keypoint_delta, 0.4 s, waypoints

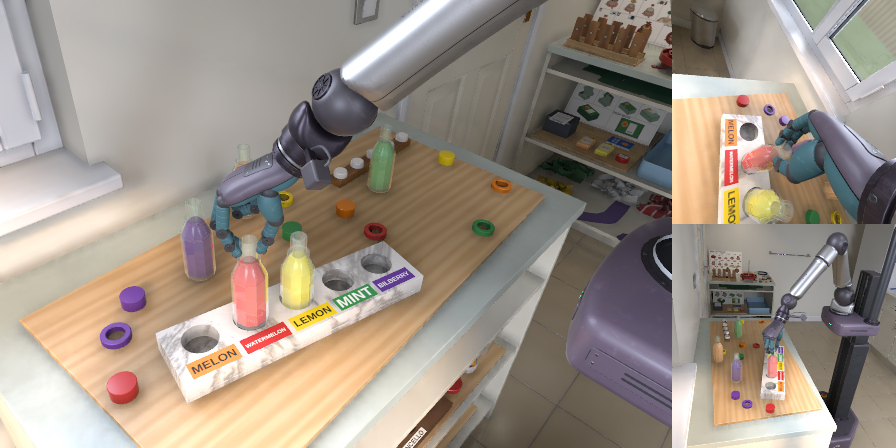R -84 465 558, 0 100 0, -100 0 0, 16, tips 15 32 124, 24 62 125, 6 63 125, -10 43 56, -22 42 51. Base. Camera 1491, 4 60 80, 100 -7 0

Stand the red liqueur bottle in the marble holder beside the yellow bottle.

R500511500486501500515501499t502520493i498490497m500491496r500500500l500500500 B500500500
